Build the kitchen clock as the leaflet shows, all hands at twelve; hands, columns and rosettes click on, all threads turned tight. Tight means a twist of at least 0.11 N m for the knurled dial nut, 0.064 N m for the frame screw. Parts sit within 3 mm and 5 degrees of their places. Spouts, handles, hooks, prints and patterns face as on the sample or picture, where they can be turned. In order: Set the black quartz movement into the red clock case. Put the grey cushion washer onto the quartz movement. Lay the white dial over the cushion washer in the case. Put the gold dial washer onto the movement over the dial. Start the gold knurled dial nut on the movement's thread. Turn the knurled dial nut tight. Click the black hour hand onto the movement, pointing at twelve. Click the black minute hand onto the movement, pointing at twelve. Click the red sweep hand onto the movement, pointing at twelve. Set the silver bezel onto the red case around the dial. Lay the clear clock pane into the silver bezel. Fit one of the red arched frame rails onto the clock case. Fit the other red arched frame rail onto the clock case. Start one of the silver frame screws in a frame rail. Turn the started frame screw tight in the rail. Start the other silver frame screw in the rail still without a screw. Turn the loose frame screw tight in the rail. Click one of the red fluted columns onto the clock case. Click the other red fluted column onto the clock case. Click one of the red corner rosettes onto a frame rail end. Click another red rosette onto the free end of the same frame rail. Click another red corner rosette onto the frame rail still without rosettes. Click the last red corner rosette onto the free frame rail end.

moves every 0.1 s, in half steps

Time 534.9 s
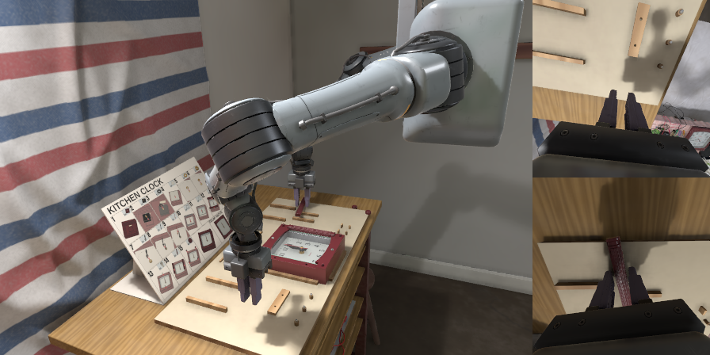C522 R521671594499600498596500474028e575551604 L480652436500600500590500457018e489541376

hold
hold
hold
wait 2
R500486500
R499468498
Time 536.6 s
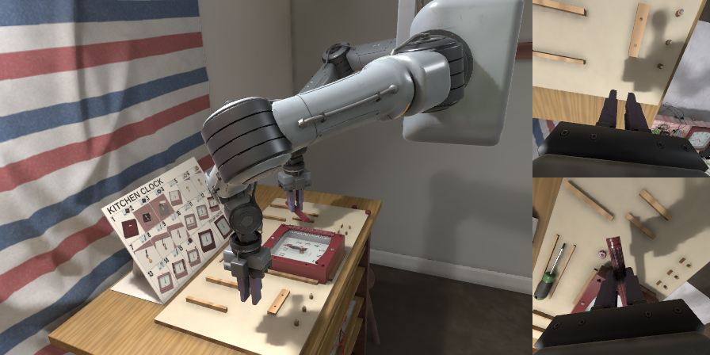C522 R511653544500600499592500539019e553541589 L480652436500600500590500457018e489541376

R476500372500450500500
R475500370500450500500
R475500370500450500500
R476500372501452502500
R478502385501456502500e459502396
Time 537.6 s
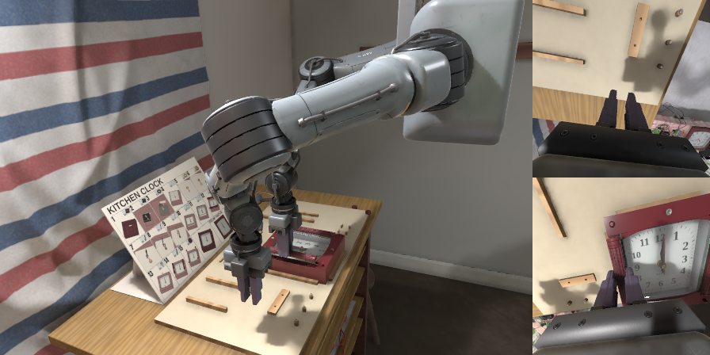C522 R501657491500600500544500590019e531546544 L480652436500600500590500457018e489540376

hold
hold
hold
hold
hold
R502506499
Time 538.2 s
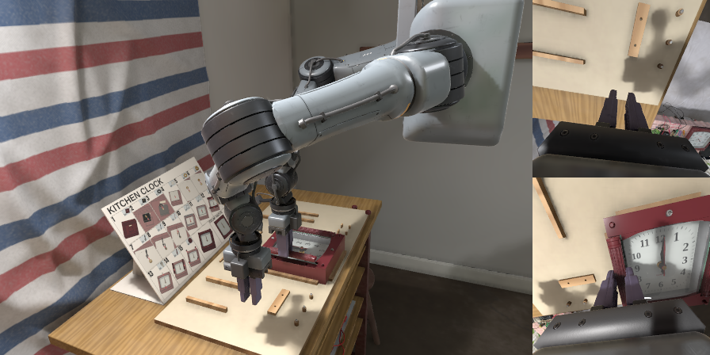C522 R501657491500600500543500590019e531546544 L480652436500600500590500457018e489541376

R502514499e505520502
R502516499e506524504
R500512500e505520502
R500510500e504516500
R498510501
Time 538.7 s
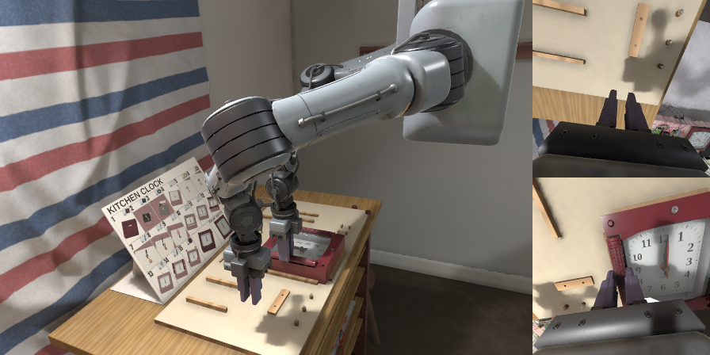C522 R502661491501600500543500590019e532551544 L480652436500600500590500457018e489541376

hold
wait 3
R500508500
R500516500
R500524500
R500530500e506526495
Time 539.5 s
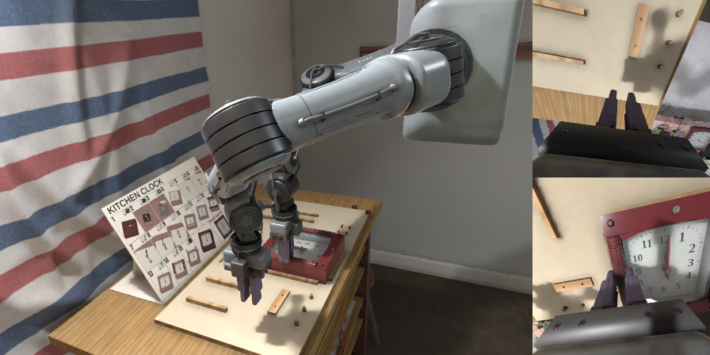C522 R502662491500600500543500590019e533552544 L480652437500600500590500457018e489541376

R498532501e507528497
hold
hold
hold
hold
R500514500
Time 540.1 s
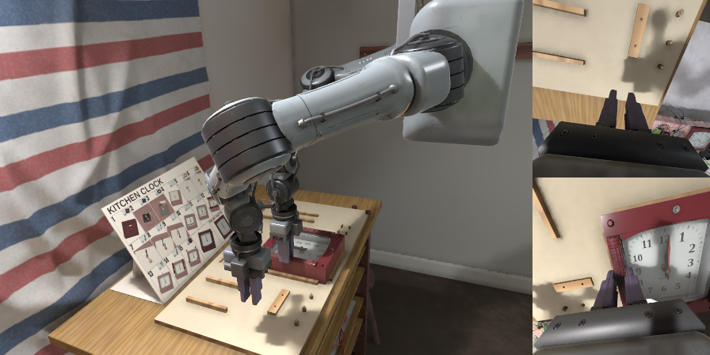C522 R502662491500600500543500590019e533553544 L480652437500600500590500457018e489541376

R500498500
R500496500
hold
R499496498500500500500
hold
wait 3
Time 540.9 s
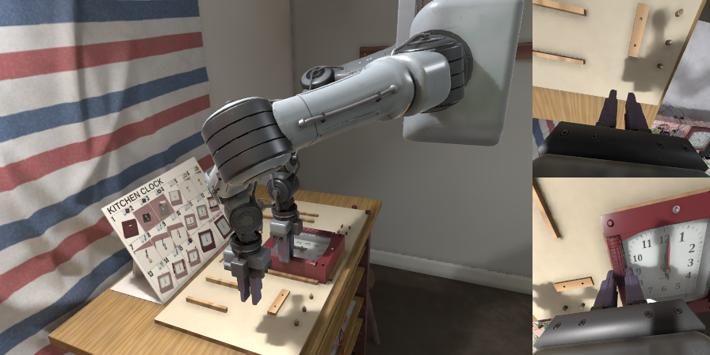C522 R502662491500600500543500590019e533553545 L480652436500600500590500457018e489541376

hold
hold
R500500500
R500502500500500500513
hold
R500502500
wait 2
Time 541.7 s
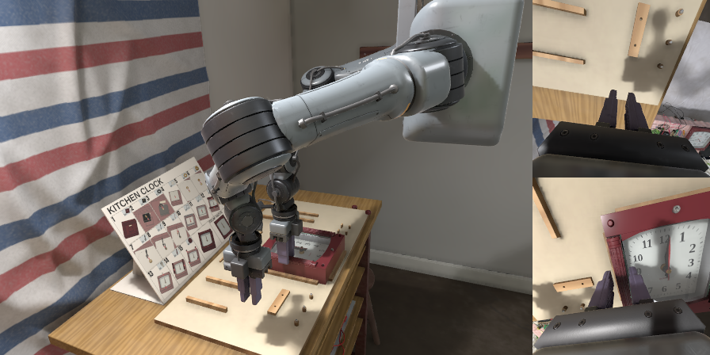C522 R502662491500600500543500590032e533553545 L480652436500600500590500457018e489541376

hold
hold
hold
R498476501500502500500
R501454506500504500500
R505460524500516500500
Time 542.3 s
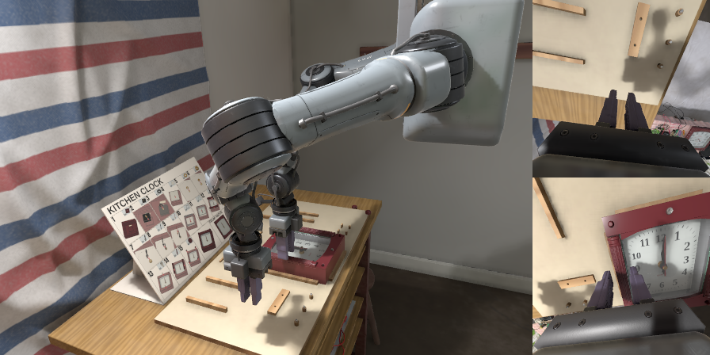C522 R502658491499600500544500590032e533550547 L480652436500600500590500457018e489541376

R510478546499532498503
R515492577501552497500
R517498600500570500500
R522500615500580500500
R526500623500584500500e556504602
